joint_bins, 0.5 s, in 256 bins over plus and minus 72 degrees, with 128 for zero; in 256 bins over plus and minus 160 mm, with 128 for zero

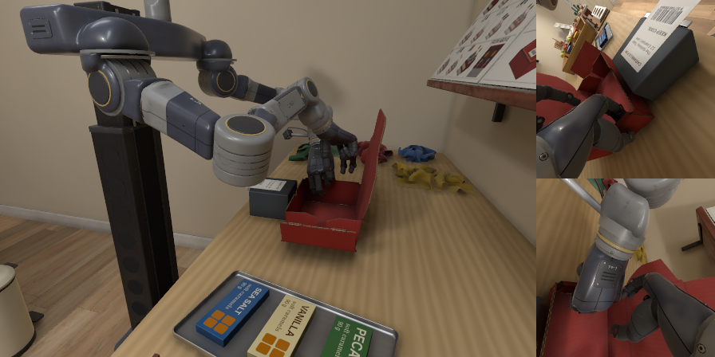R joints 12 74 -80 95 46 -72 21, 492 72 122, 23 -15 -96, 57 82 1, 54, tips 15 9 125, 24 72 125, 6 84 125, -10 40 66, -22 39 60. L joints 53 74 -98 103 85 -56 -49, 441 119 37, 23 12 -97, 3 99 13, 5, tips 16 -36 124, 24 -56 125, 6 -56 124, -10 -43 56, -22 -42 51. Torso joints 531. Base. Camera 526 -714 378, -27 90 -34, 96 28 -1

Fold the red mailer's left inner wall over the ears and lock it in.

128 128 128 128 128 128 128 157 128 128 128 128 130 128 128 128 128 128 128 128 128 128 128 128 128 128 128 128 128 128 0 128 128 128 128 128 128 128 128 128 128 128 128 128 128 128 128 128 128 128
